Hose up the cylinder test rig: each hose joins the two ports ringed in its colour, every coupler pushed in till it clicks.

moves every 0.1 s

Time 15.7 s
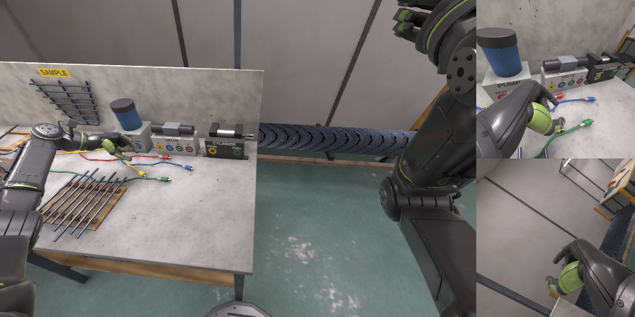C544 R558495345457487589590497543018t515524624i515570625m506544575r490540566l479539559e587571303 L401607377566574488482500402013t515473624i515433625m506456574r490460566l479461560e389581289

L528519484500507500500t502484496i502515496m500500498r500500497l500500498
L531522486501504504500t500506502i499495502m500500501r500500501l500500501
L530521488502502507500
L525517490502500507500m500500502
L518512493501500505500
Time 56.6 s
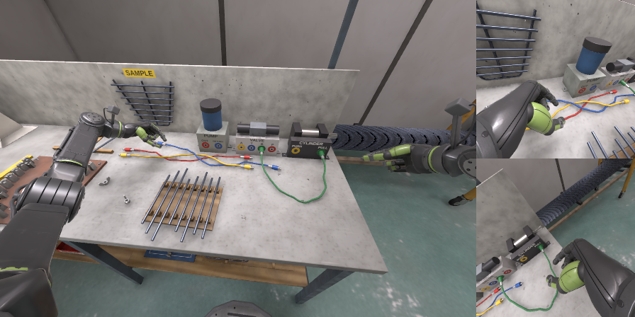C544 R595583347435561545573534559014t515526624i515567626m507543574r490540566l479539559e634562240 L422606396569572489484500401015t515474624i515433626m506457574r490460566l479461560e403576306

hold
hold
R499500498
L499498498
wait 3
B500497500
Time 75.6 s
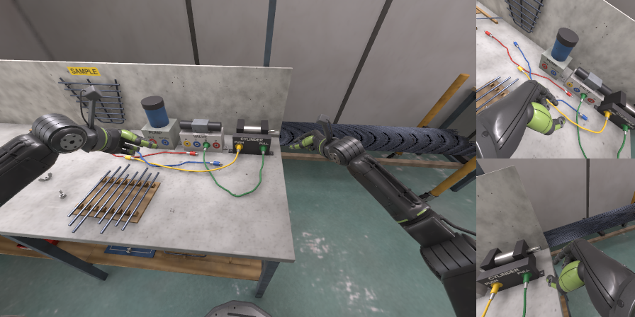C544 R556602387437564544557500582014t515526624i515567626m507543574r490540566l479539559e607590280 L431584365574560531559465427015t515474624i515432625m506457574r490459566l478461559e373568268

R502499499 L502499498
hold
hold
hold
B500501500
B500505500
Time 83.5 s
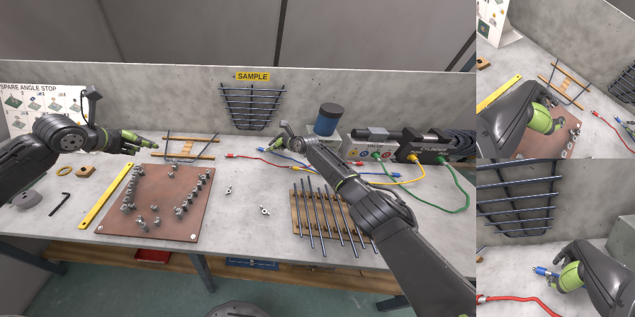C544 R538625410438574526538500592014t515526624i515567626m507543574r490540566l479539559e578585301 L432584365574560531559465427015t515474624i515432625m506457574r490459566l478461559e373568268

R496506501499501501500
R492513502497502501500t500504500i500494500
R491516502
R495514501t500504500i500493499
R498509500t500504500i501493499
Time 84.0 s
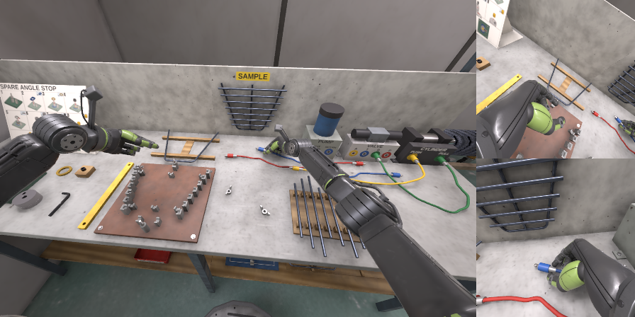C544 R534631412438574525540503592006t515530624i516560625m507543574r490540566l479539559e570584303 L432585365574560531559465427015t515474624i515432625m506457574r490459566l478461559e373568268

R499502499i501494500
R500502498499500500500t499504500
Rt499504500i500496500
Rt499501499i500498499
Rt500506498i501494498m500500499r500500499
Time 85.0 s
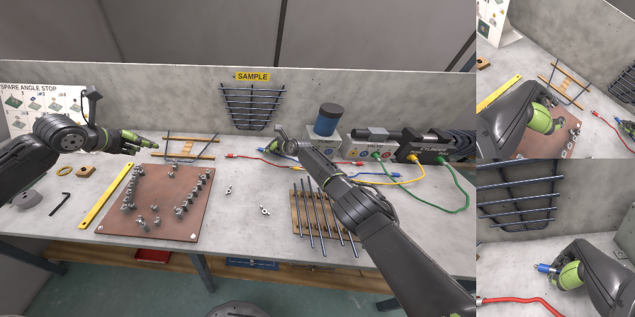C544 R534632413438574524540503592001t516534624i516555625m507543570r491540562l479540556e569584304 L432584365574560531559465427015t515474624i515432625m506457574r490459566l478461559e373568268

R500490495500498501500i502488496m500500497r500500497l500500498
R499477493501497502500t500510498i501490497m500500497r500500497l500500498
R499461490501495503500t501506499i501494498m500500497l500501498e526494496
R497453485501493503500t501504499i501495498m500500497r499501498l500501498e529491496
R494454476501491503500t501506498i501493498m500501498
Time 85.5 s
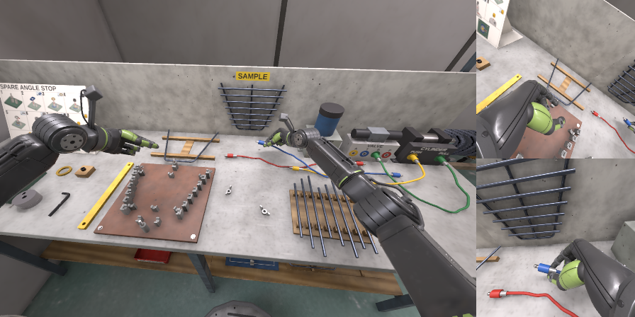C544 R532616407433572520532504595002t515533624i516556625m507543565r490540558l479541553e579582302 L432584365574560531559465427015t515474624i515432625m506457574r490459566l478461559e373568268

R489462467501488504500t501508498i501492498m500501498l500501499
R485474459501486504500t501510497i501491497r500501499
R482485455500485503500t501511497i502490496m500501498l500501499
R478493453500484503500t501512496i502489495r500501499
R473499455500483503500t501513496i502489496r500501499e511509488
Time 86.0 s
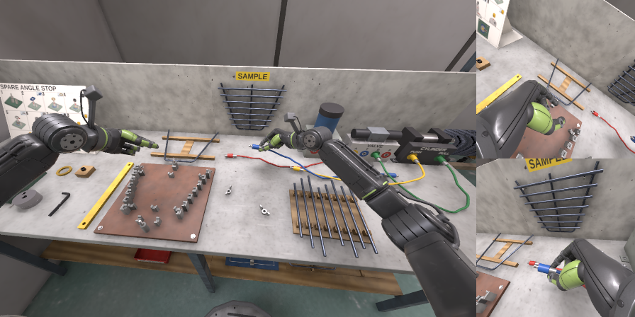C544 R522606384427568502506503600002t515533624i516555625m507545563r490541557l478542551e593586294 L432584365574560531559465427015t515474624i515432625m506457574r490459566l478461559e373568268

R466508463500487500500e501508494
R460516472500491497500t502512496r500501499e490508501
R456524481500494495500r500501499
R458529488500495494500
R465534492500497496500t502508498i501492497
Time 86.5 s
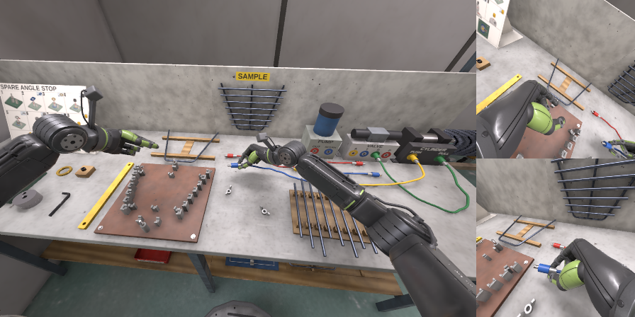C544 R501618372432573492492504600002t515534624i516556625m507545563r490543556l478542551e587591294 L432585365574560531559465427015t515474624i515432625m506457574r490459566l478461559e373568268

R473537494501499497500t501504499i500495498m500500501
R484532496m500499502r500500501l500499501
R492522498500501500500t501505499r500500502
R498510499
Rm500500501l501500501
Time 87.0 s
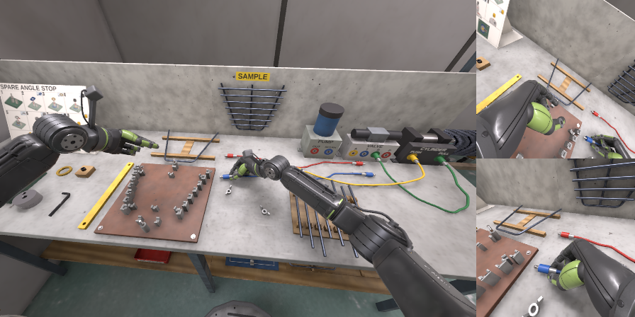C544 R495631371433574492493504600002t515533624i516556625m507544565r490543558l478541552e579597293 L432584365573560531559465427015t515474624i515432625m506457574r490459566l478461559e373568268

R501499499
Rr500499501
Rt501504499i501496499 L501500500
Rt500501500i500499500r500500499 L504503504502504501500
R501498499t500499500i500501500r500501499 L508507510504508501500
Rt500497500i499503500 L511511515506512502500
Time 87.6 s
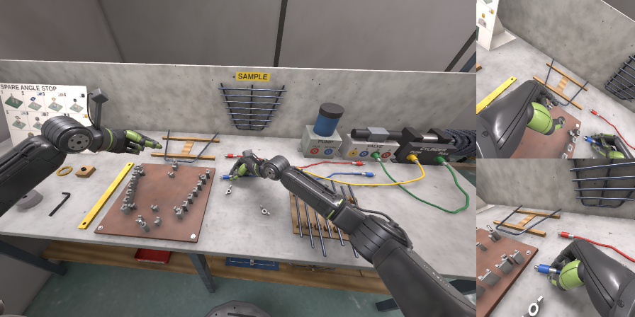C544 R495631372433574492493504600004t515532625i516557626m507544565r490542558l479541553e579597293 L434587368575560527553469421015t515474624i515432625m506457574r490459566l478461559e375571270

R501496499t500495500i499505500 L513513518507515502500
R501486499t500492500i499510500m500500502r500498503l500499502 L515515520508516502500
R503474499t500496500m499501504r500498504l500500503 L515515521508516502500
R511463497m499499506r499500504l500498505e514485505 L515515521508516503500
R520460495500501501500t500501500r500500504e521484502 L515515521508516503500
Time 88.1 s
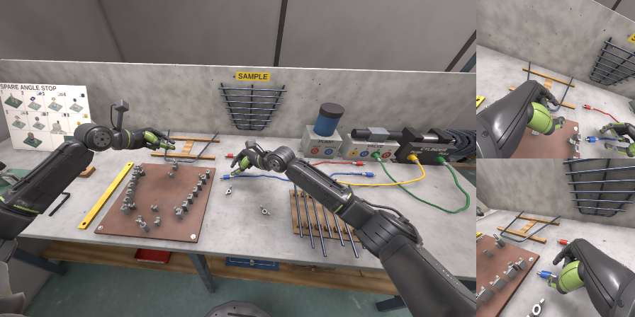C544 R498619371433574493493504600015t515526624i515567625m506544570r490541562l478540557e583593294 L442596379579561512528483406015t515474624i515432625m506457574r490459566l478461559e383581279

R529469492499507502500m500499504 L516514520508516503500
R535478490497512504500r500500502l500500502 L516514520508517503500
R542484488496514504500m500500502r500500502 L515514520508516503500
R546484487496514504500m500500502 L513514519508515502500
R549484486496514504500r500499501 L512512515506513502500
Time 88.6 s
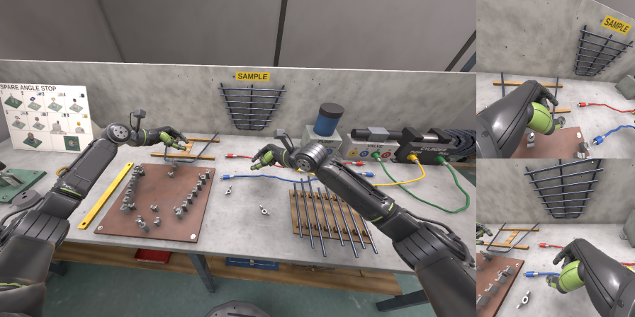C544 R518608366429570505516509598014t515526625i515567625m506543574r490541565l478539559e598592286 L449604390578563498500497400015t515474624i515432625m506457574r490459566l478461559e395588291

R549484486497513504500r500499501l501500500e533492476 L509508510505509502500
R549484487497513504500 L505503505
R550484486496513504500 L502499501501501501500
R549483486496513504500
R549483486497513504500 L500499498500500500500
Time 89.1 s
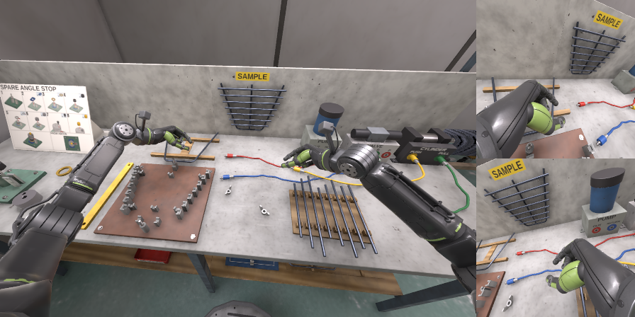C544 R544600359427566519539517591014t515526625i515567625m506543574r490540566l479539559e614587272 L450605392576564495493500400015t515474624i515432625m506457574r490459566l478461559e400589296

R549484487497513504500
R549484487496513504500
R549484487496513504500e522478473
R548484486497513504500
R550483486497513503500
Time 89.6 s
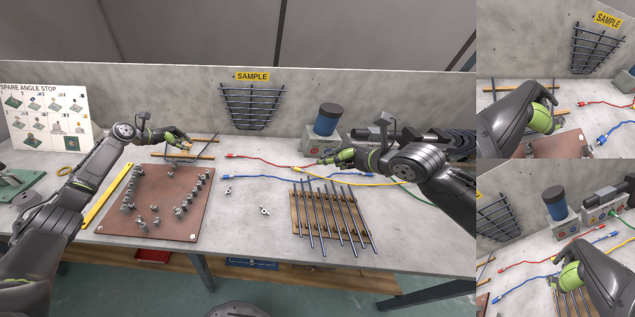C544 R570592353429562533558526577014t515526625i515567625m506543574r490540566l479539559e627577256 L450606392577564495494500400015t515474624i515432625m506457574r490459566l478461559e400589296

R549483486497513503500
R547484487497513504500
R544484488497512504500
R536487490497510503500
R527490492498508502500
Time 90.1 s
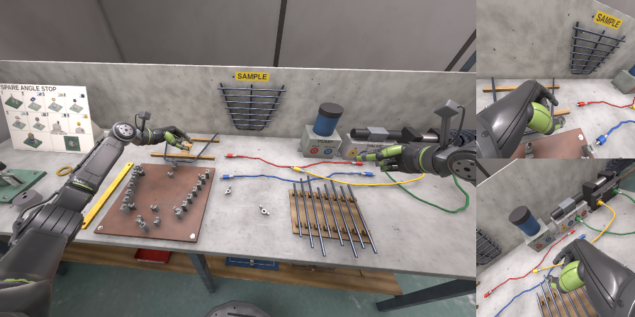C543 R593584348433560544571534561014t515526625i515567625m506543574r490540566l479539559e633565242 L450605392576564495494500400015t515474624i515432625m506457574r490459566l478461559e400589296

R515495495
hold
R499499499
hold
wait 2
R499499499 L498499499
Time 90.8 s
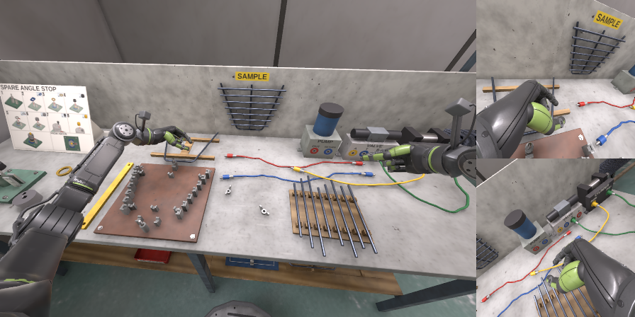C543 R595583347434560545572534560014t515526625i515567625m506543574r490540566l479539559e634563240 L450605392576564495494500400015t515474624i515432625m506457574r490459566l478461559e400589296

hold
L498499500
R499499499
L500499499
hold
B500499500
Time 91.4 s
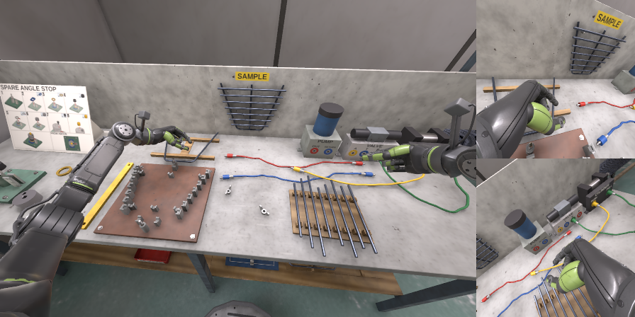C544 R595584348434560545572534560014t515526625i515567625m506543574r490540566l479539559e634563240 L450606392577564495494500400015t515474624i515432625m506457574r490459566l478461559e400589296

B500495500
B500488500
B500482500
B500476500
B501470500
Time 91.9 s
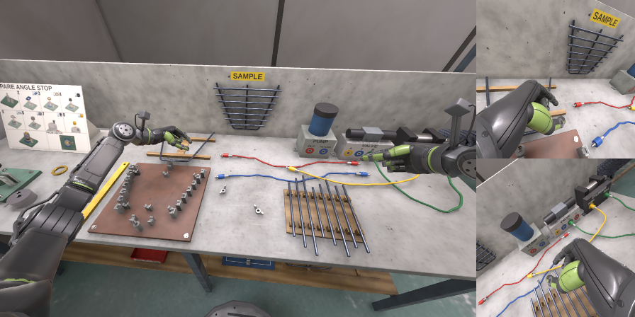C544 R595583347434560545573534560014t515526625i515567625m506543574r490540566l479539559e635563240 L450606392577564495494500400015t515474624i515432625m506457574r490459566l478461559e401589296

B501465500
B500460500
B500455500
B501451500
B501447500
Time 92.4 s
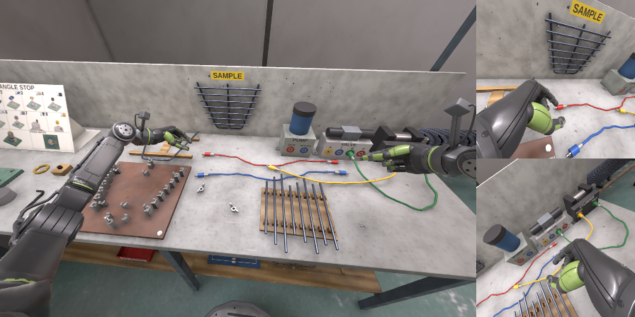C543 R595583347434560545573534560014t515526625i515567625m506543574r490540566l479539559e634563240 L450606392577564495494500400015t515474624i515432625m506457574r490459566l478461559e400589296

B501443500
B501440500
B501437500
B500435500
B500433500
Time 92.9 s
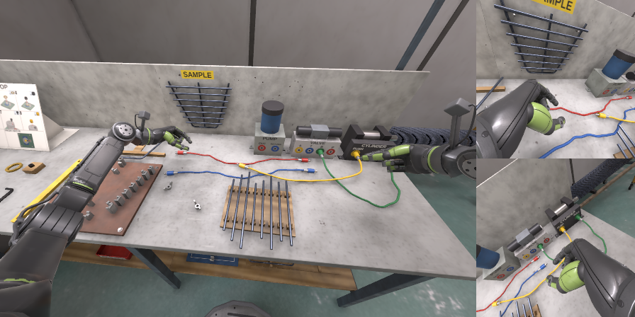C544 R595583347434560545572534560014t515526625i515567625m506543574r490540566l479539559e634563240 L450606392577564495494500400015t515474624i515432625m506457574r490459566l478461559e400589296

B501433500
B501432500
B501432500
B501432500
B501435500
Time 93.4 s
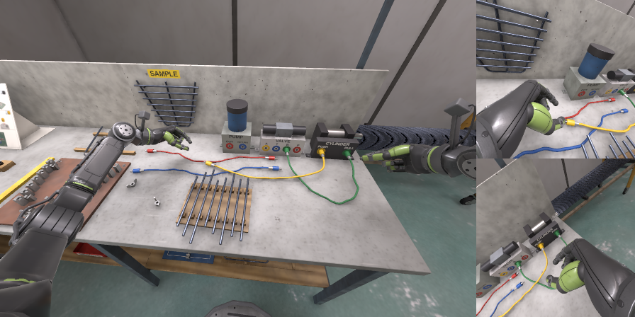C544 R595584348434560545572534560014t515526625i515567625m506543574r490540566l479539559e634563240 L450606392576564495494500400015t515474624i515432625m506457574r490459566l478461559e400589296

B501436500
B501437500
B500440500
B500444500
B501448500
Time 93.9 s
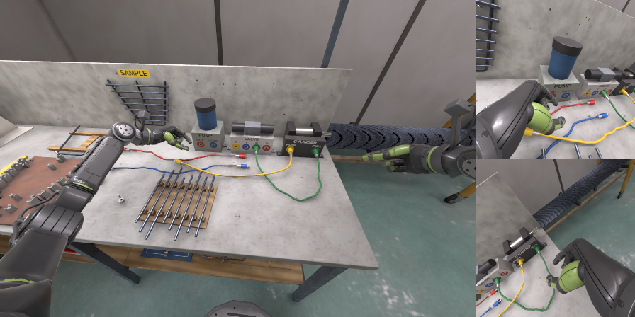C544 R595584347434560545572534560014t515526625i515567625m506543574r490540566l479539559e633563240 L450606392576564495494500400015t515474624i515432625m506457574r490459566l478461559e399589296

B501452500
B500456500
B500461500
B501466500
B501472500
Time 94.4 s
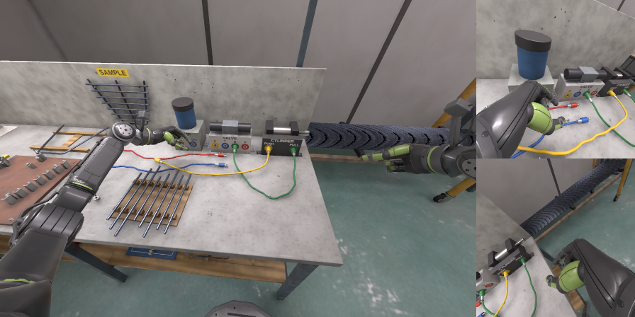C543 R594584348434560545572534560014t515526625i515567625m506543574r490540566l479539559e633563240 L449605392576564495494500400015t515474624i515432625m506457574r490459566l478461559e399589296

B500478500
B500484500
B500489500
hold
hold
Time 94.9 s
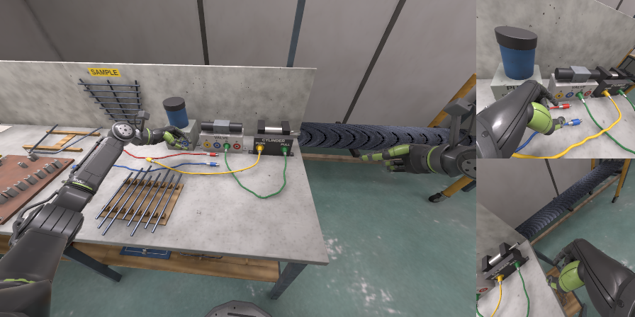C543 R594584348434560545572534560014t515526625i515567625m506543574r490540566l479539559e633563240 L449605392576564495494500400015t515474624i515432625m506457574r490459566l478461559e399589296

hold
hold
hold
hold
L509509498500501502500
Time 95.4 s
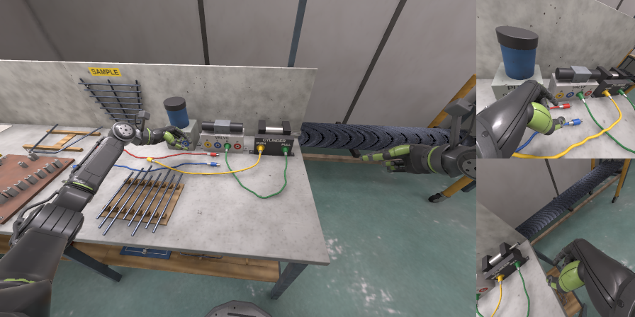C544 R595584347434560545572534560014t515526625i515567625m506543574r490540566l479539559e634563240 L450606392576564495494500400015t515474624i515432625m506457574r490459566l478461559e400589296

L518520497501501505500
L526530497501502507500
L529533497501502507500
L526529497501502507500
L520522497501502506500
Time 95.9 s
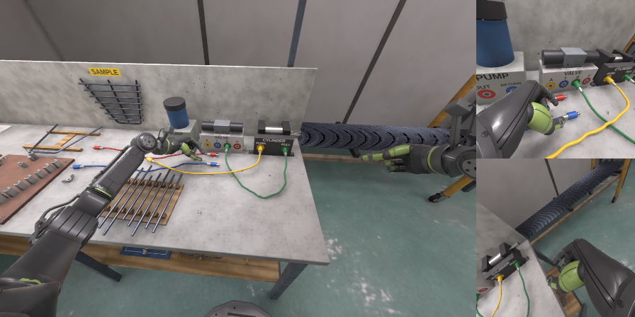C544 R595584347434560545572534560014t515526625i515567625m506543574r490540566l479539559e634563240 L462621391568573493490500400015t515474624i515432625m506457574r490459566l478461559e405594297

L510511498
L502503498
hold
hold
hold
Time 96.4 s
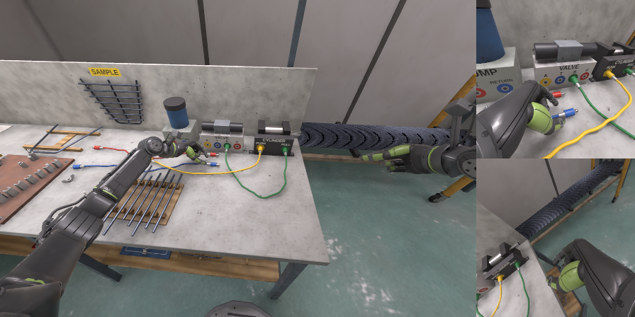C543 R595584347434560545572534560014t515526625i515567625m506543574r490540566l479539559e634563240 L465624391566574493489500401015t515474624i515432625m506457574r490459566l478461559e407595297

L505506499498500500500
L509513498496500500500t500495500i500504500
L509516498
L506514498t500495500i500504500
L503509498t500496500i500505500
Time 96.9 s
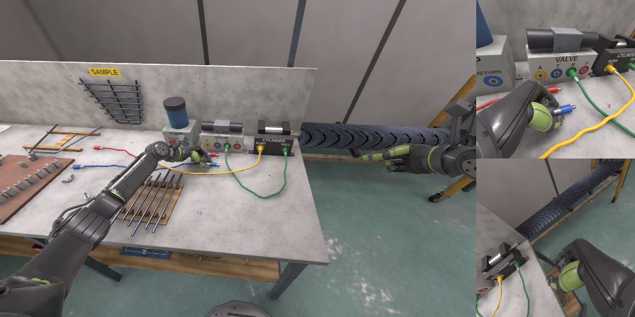C544 R595584347434560545572534560014t515526625i515567625m506543574r490540566l479539559e634563240 L469630390567574490489497401008t515469624i516436625m506457574r490459566l478461559e410597298

L501502499t500496500
Lt500496500i500504500
Lt499495500i500505500
Lt500499499i500502499
Lt501495498i501506498m500500499r500500499
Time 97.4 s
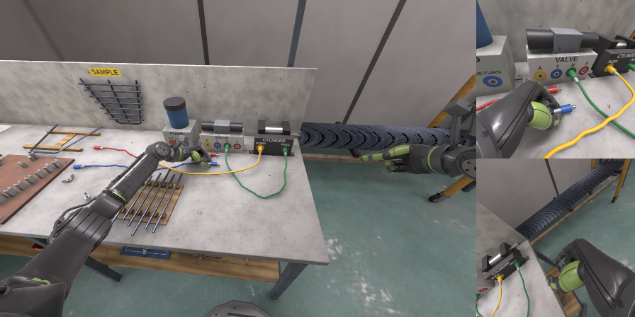C543 R595584348434560545572534560014t515526625i515567625m506543574r490540566l479539559e634563240 L469631391567574491490497401003t515465624i516439626m506456574r490459566l478461559e411597298

Lt501494497i501507497m500500497r500500497l501500498
Lt501493498i501507498
Lt501493498i501507498m500500497r500500497l501500497
Lt501492498i501508498m500500497r500500497
L500499498t501491497i501509497m500500497l500500498
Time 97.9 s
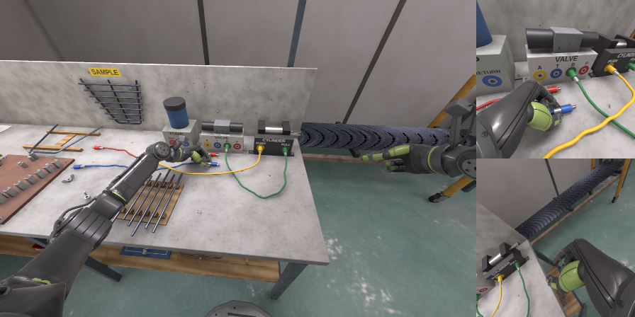C543 R595584348434560545572534560014t515526625i515567625m506543574r490540566l479539559e634563240 L469631391567574491490497401000t516464624i516441625m506456570r491459562l479461556e411597298

L500489500499499500500t501490497i501510497m500500497r499500497l500500498
L502477502499498500500
L505464506499496499500m500500497r500500497l500499498
L509461507498494499500t501494498i501505498m500500497r500499497l500499498
L510468507497490497500t500496499i500503499m500500497r500499498
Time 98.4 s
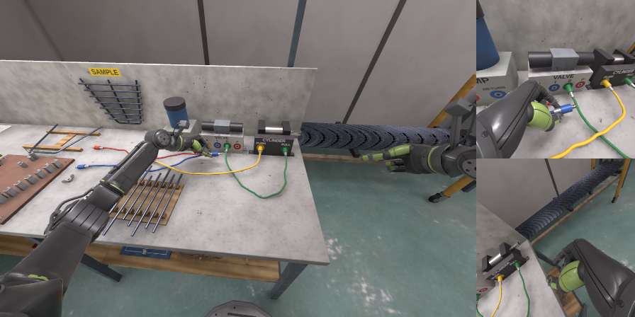C544 R595584347434560545572534560014t515526625i515567625m506543574r490540566l479539559e634563240 L472616393568573494497494400001t516464624i516441625m506456566r490459558l478460553e410593301

L510481505496486495500t501495499i501505499r500498499l500499499e500496503
L510490504496483494500t501493498i501506498m500499499e501500501
L511491504495483494500t501492498i501508498m500499499r500499499l500499499
L511493503495483494500t501491497i501509497m500499498
L510495503495483495500t502489497i502510497r499499499
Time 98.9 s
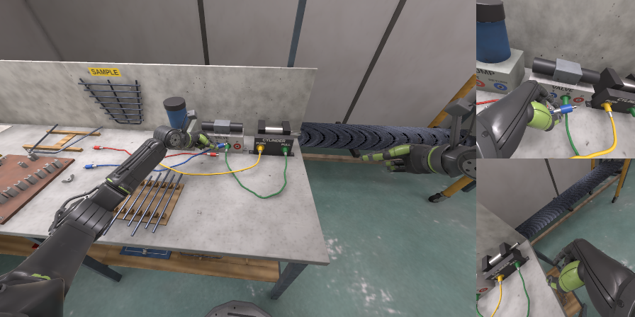C544 R595584347434560545572534560014t515526625i515567625m506543574r490540566l479539559e634563240 L478611396575566509526484405001t515464624i516441625m506455563r490458557l478458552e411593302

L507497502495483495500i502511496
L505498500495483495500t502488496i502512496
L502499498495482496500
L500499497495482497500
L498500496494483497500
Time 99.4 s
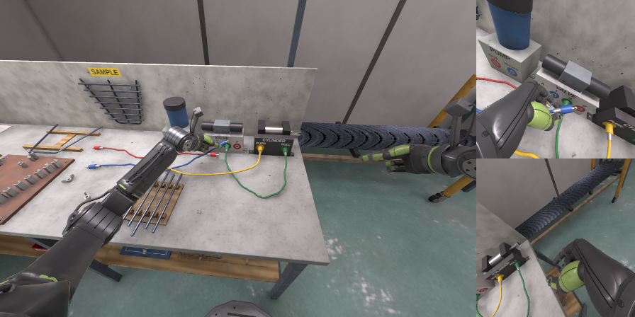C544 R595584347434560545572534560014t515526625i515567625m506543574r490540566l479539559e634563240 L480611397573562527553473420000t514463624i516441625m506455563r489457556l478458551e416596302

L497501495494483497500
L496502495494482498500
L495502495494482498500
L495502495494483498500e509502502
L495503495494483498500t503491497i501510496l500500499e509501503
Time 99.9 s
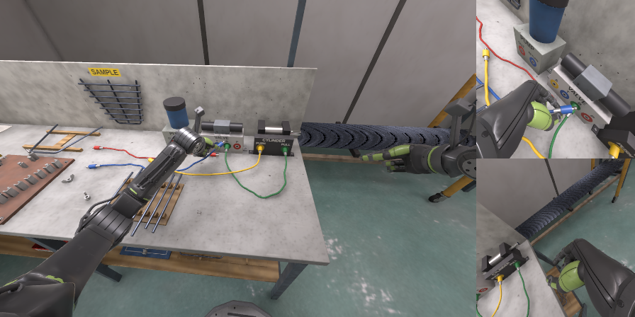C544 R595584347434560545572534560014t515526625i515567625m506543574r490540566l479539559e633563240 L477613395565563543574462444000t514463624i516441625m506455563r489457556l478458551e421599302

L495503495494483498500t503495499i500506498
L495504496494483498500t503496499i500505498m500501501r500500501l501500500
L494505497495482498500m500501502r500501501l501501502
L493507498495482497500r500501502
L492510499495483497500i501505499m500500502
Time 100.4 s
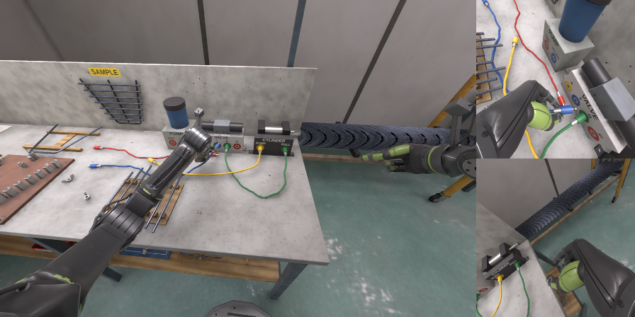C544 R595584347434560545572534560014t515526625i515567625m506543574r490540566l479539559e633563240 L474616395552565555585454475001t515464624i516441625m507456565r490458558l478459552e428600303

L491513501495484497500
L492512502496487498500
L495509502497491498500
L497504501499495499500
L498500499
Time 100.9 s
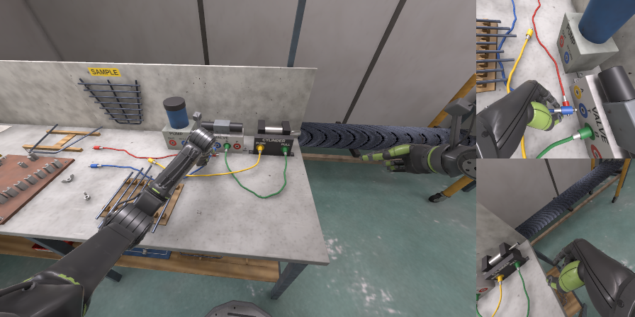C544 R595584347434560545572534560014t515526625i515567625m506543574r490540566l479539559e633563240 L471622396544567560586450492001t515464624i516440626m507456565r490458558l478459553e433601304

hold
hold
hold
L503499503
L506499506
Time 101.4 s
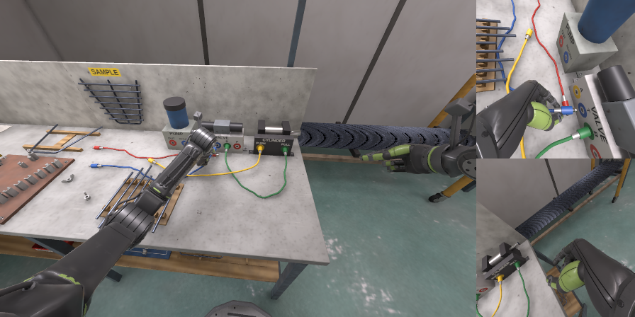C543 R595583347434560545572534560014t515526625i515567625m506543574r490540566l479539559e634563240 L472622397544567560586450492001t515464624i516440626m507456565r490458558l478459553e433601305

L505499504
hold
hold
hold
L499499499
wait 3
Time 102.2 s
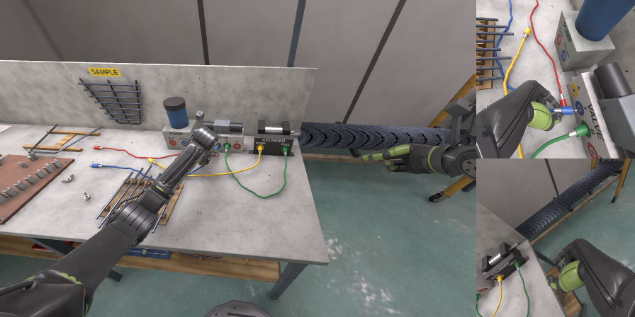C544 R595584347434560545572534560014t515526625i515567625m506543574r490540566l479539559e633563240 L473622398544567560586450492001t515464624i516440626m507456565r490458558l478459553e435600305

L498499501
L498500503
L499500505
L499499505
L499498503
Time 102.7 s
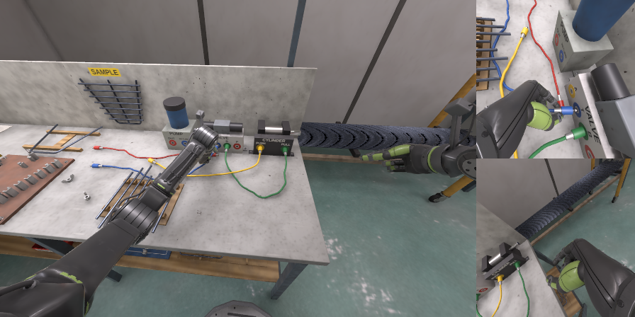C544 R595584347434560545572534560014t515526625i515567625m506543574r490540566l479539559e633563240 L473622400544567560586450492001t515464624i516440626m507456565r490458558l478459553e436599306

L499498502
hold
Lt501495499i501506498
Lt501494499i501508498
Lt501495499i501506498
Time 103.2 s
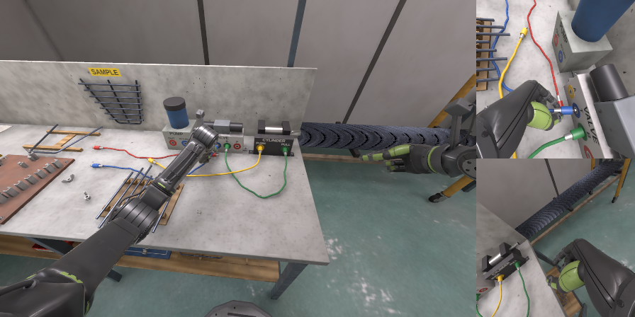C543 R595584347434560545572534560014t515526625i515567625m506543574r490540566l479539559e633563240 L473622401544567560586450492000t514463624i516440626m507456566r490458558l478459553e436599307

hold
Lt502494498i501508497
Lt502493498i501509497m500500499r500500499
Lt502492497i501510497m500500498l500499499
L500499500t501496499i500506499
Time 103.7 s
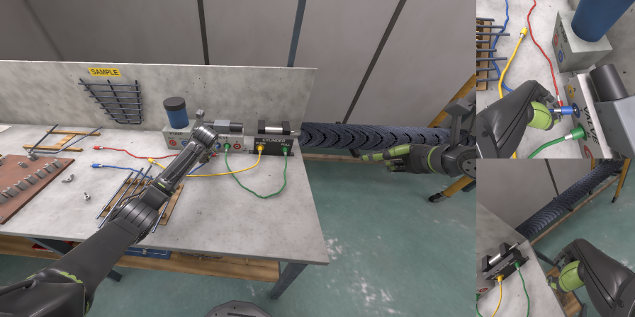C543 R595584348434560545572534560014t515526625i515567625m506543574r490540566l479539559e633563240 L473622401544567560586450492000t514463624i516440625m507455564r490458558l478459552e436599307

L502499500t502495498i501508498
L504498500t502496499i501507498m500500501l501500500
L506498500t502494498i502509497m500500501
L507498500t502493498i502510497e504496504
L505498502t502491497i502511496m500500499r500499499l500500499
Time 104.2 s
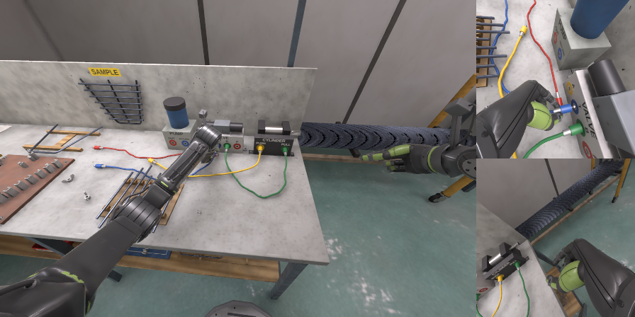C543 R595583348434560545572534560014t515526625i515567625m506543574r490540566l479539559e634563240 L475622401544567560586450493000t515463624i516440626m507456565r490458557l478459552e438598308

L502497503t501490497i501512496
L502497504500499499500t501489496i502514495
L502497504m500499499r500500499
L502497504500499500500t502490497
hold
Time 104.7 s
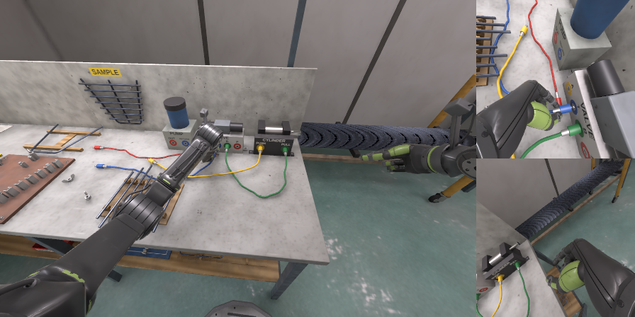C543 R595583348434560545572534560014t515526625i515567625m506543574r490540566l479539559e634563241 L476622402542568560587450495000t513462623i516440625m507455563r490457556l478459551e439597309

hold
hold
hold
Lt504484494i504521492
Lt504479491i505525489
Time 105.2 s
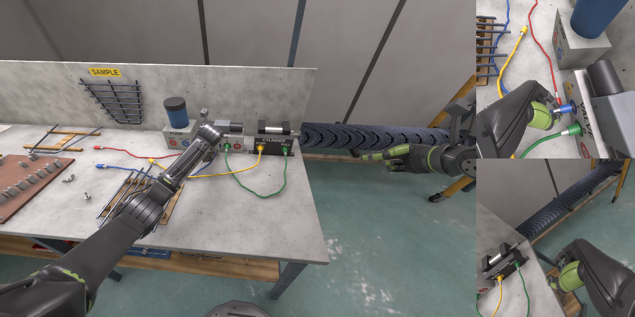C543 R595583348434560545572534560014t515526625i515567625m506543574r490540566l479539559e634563241 L476622402542568560587450495000t514462623i517440626m507455563r490457556l478459551e440597309

L502497503t504478491i505526489
L503496503500499499500i504526488
L504495505499497500500
L505494508498495500500
L506494510499496500500
